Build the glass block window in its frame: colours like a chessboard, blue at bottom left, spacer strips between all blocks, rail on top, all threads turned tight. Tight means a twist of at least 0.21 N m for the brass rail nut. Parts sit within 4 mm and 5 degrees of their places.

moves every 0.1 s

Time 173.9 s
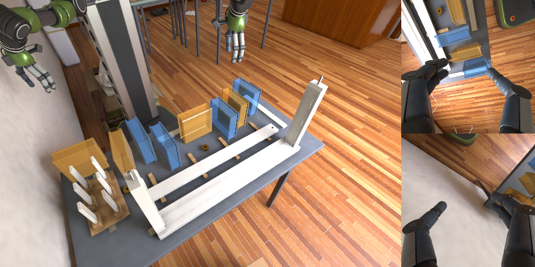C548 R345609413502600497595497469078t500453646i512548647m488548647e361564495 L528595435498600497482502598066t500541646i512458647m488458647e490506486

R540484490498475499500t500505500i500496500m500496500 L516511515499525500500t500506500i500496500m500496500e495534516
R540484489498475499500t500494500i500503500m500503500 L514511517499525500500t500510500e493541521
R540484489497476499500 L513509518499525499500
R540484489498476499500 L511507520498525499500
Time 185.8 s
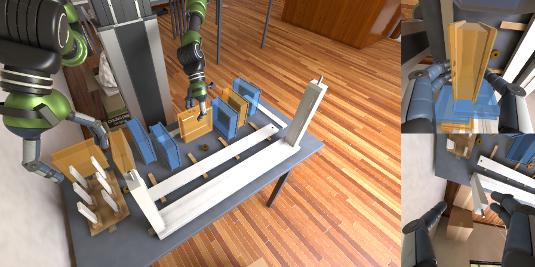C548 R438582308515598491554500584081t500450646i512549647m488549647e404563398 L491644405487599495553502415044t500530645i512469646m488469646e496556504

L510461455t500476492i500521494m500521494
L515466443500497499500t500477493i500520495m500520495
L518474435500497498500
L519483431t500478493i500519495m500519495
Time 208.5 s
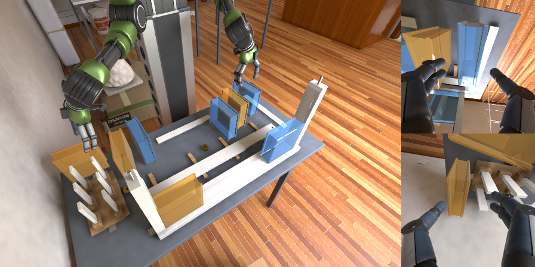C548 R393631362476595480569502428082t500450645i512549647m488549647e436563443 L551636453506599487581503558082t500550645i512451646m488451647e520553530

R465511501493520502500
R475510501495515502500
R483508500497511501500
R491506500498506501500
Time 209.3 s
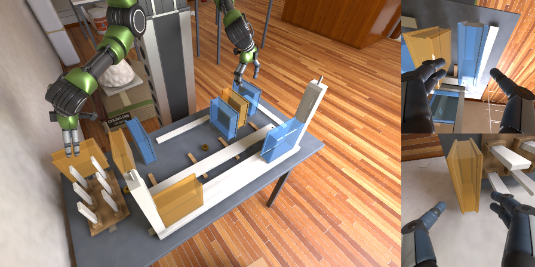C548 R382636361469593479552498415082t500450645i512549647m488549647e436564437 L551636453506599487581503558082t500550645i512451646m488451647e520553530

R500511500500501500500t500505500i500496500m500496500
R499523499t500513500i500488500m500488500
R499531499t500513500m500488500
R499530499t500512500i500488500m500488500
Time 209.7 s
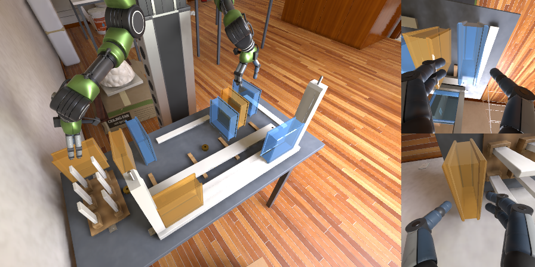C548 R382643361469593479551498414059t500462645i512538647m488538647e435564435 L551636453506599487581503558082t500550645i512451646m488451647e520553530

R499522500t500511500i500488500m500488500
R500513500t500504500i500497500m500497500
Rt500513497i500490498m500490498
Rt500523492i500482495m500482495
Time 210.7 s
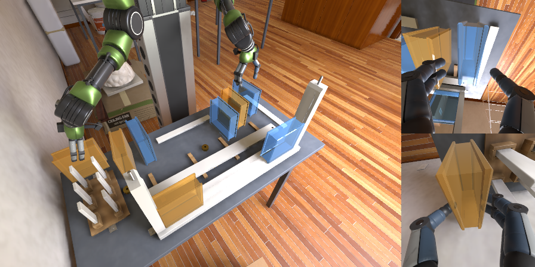C548 R382647361469593479552497414044t500470644i512531646m488531646e435564433 L551636452506599487581503558082t500550645i512451646m488451647e520553530

R501479502502495500500t500524492i500480495
R501470502504490500500
R503463504506484500500
R505456507508480500500t500523493i500481495m500480495
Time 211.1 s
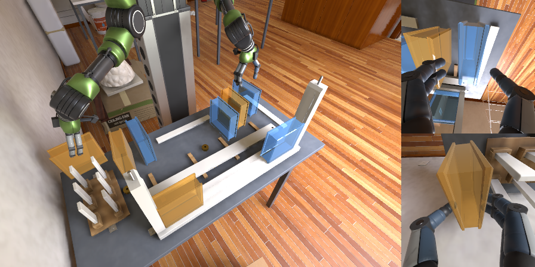C548 R383639361472594480561502421044t500470644i512531647m488531647e436564437 L551636452506599487581503558082t500550645i512451646m488451647e520554530

R506454509509478500500t500522493m500481495
R507454509509478499500
R509455509510478499500
R511456508510477499500
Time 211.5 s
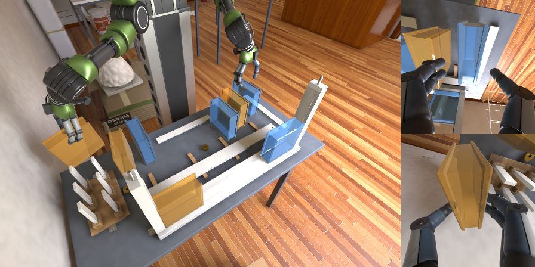C548 R385625364478596484579508440044t500470644i512531647m488531647e438563443 L551636452506599487581503558082t500550645i512451646m488451647e520553530

R516456507511477498500
R521456506511478497500
R528456504511478495500
R536457501511479494500
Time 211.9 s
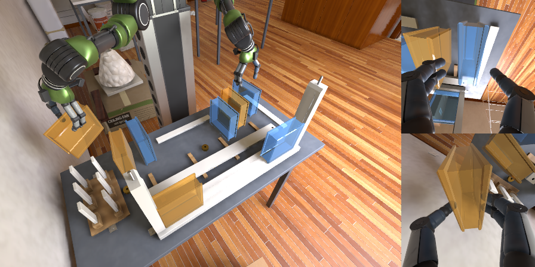C548 R392612366484598491592511463044t500470644i512531647m488531647e438562448 L551636452506599487581503558082t500550645i512451646m488451647e520553530

R542459496510478494500
R547463492508478494500
R550470488505477494500
R552477486502476494500
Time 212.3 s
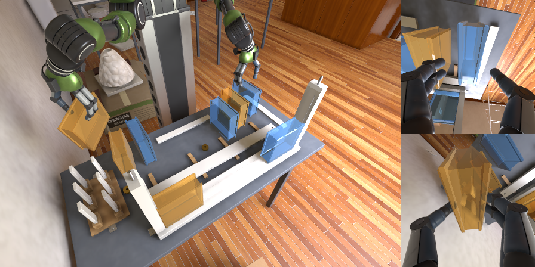C548 R407602364492600496599508488044t500470644i512531647m488531647e435562448 L551636452506599487581503558082t500550645i512451646m488451647e520553530

R553485485500476494500
R553491485498476494500
R553497486497475494500
R552501488497475494500
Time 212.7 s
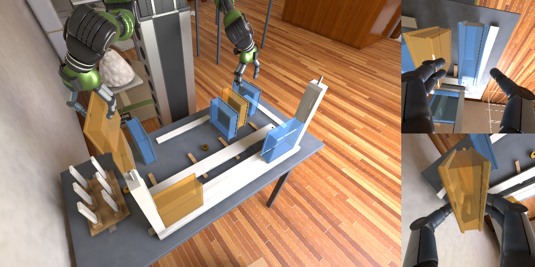C548 R425600359499600494599502516044t500470644i512531647m488531647e431562449 L551636452506599487581503558082t500550645i512451646m488451647e520553530

R551504490497475494500 L500500501
R550506492497476494500
R549507494496476494500
R549508494496476494500
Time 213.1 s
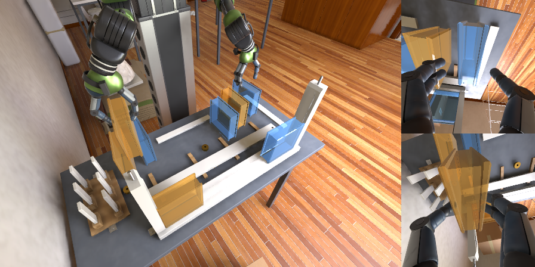C548 R441603356507599491591497542044t500470644i512531647m488531647e427562450 L551636452506599487581503558082t500550645i512451646m488451647e520553530

R549508495496476495500t500521494
R549509495497475495500
R549509495497475495500
R549509495497475495500
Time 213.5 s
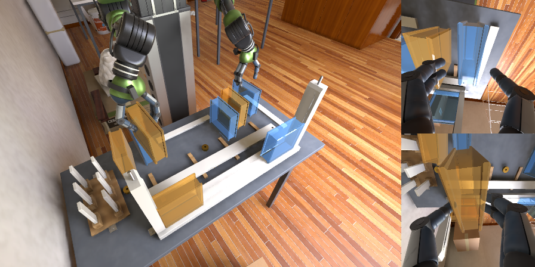C548 R457607355514599491575495566044t500470645i512531647m488531647e424561448 L551636452506599487581503558082t500550645i512451646m488451647e520553530

R549509495497476495500
R549510495498476495500
R549511496498475495500i500483495m500482495
R548513497498475496500
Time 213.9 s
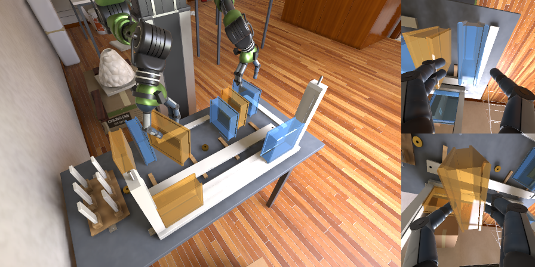C548 R474611354521597494554493584044t500470645i512531647m488531647e424562444 L551636452506599487581503558082t500550645i512451646m488451647e520553530

R547513497498475496500
R547514497498475496500
R547514497498475496500
R547514497499475496500
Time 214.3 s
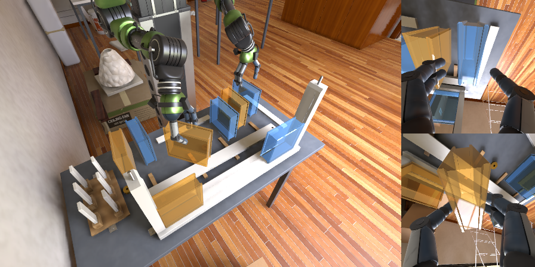C548 R489617353526597499528494596044t500470645i512531647m488531647e426563439 L551636452506599487581503558082t500550645i512451646m488451647e520553530

R547514498499475496500
R547515498499476496500
R548515498499476496500
R548515497499475496500
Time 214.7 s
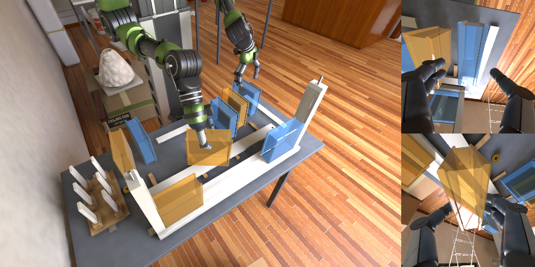C548 R505623353529596506500494600044t500470645i512531647m488531647e431564432 L551636452506599487581503558082t500550645i512451646m488451647e520553530

R549515497499475496500
R549515497499475496500
R549515498499476495500
R549515498499476495500
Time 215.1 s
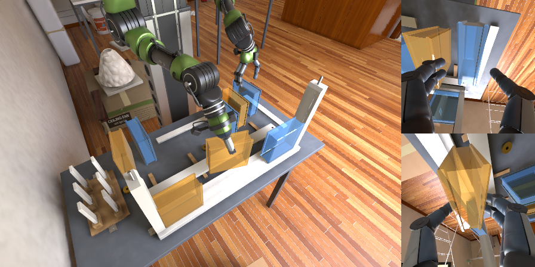C548 R521630352530594514472495596044t500470645i512531647m488531647e439564424 L551636452506599487581503558082t500550645i512451646m488451647e520553530

R546514498499477495500
R542512498499479496500
R534509498499483497500
R525505499500488497500
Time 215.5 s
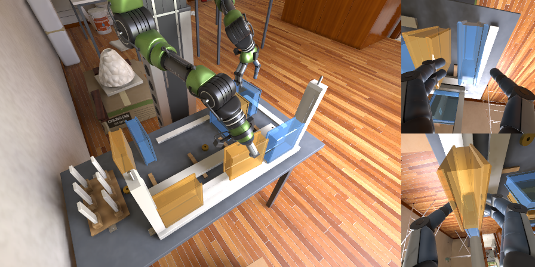C548 R535635352529593520451497587044t500470645i512531647m488531647e448562415 L551636452506599487581503558082t500550645i512451646m488451647e520553531

R516502500500492498500
R508500500
hold
hold
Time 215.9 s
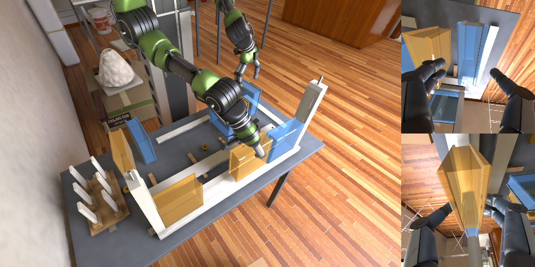C548 R538636352529593522446497584044t500470645i512531647m488531647e452561412 L551636452506599487581503558082t500550645i512451646m488451647e520553531

hold
hold
R502497504499500502500
R506498506498499504500
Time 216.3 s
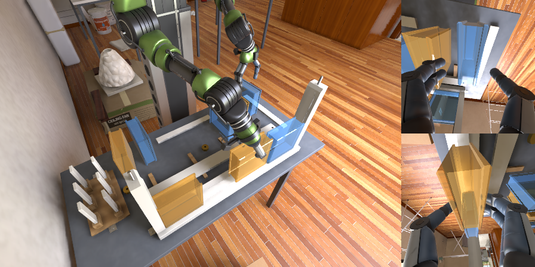C548 R539637353528593521446497584044t500470645i512531647m488531647e452561412 L551636452506599487581503558082t500550645i512451646m488451647e520553531

R509500508498499504500
R510502508
R507505506
R504507504
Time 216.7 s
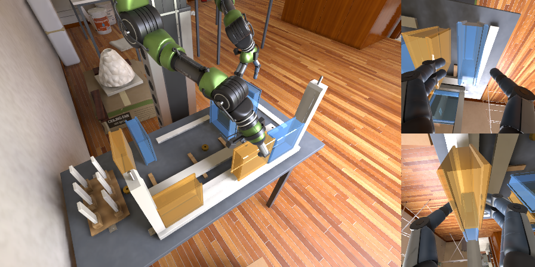C548 R542639355525595520446497584044t500470645i512531647m488531647e454560412 L551636452506599487581503558082t500550645i512451646m488451647e520553531

R501507503
R499506502
R499502501
hold
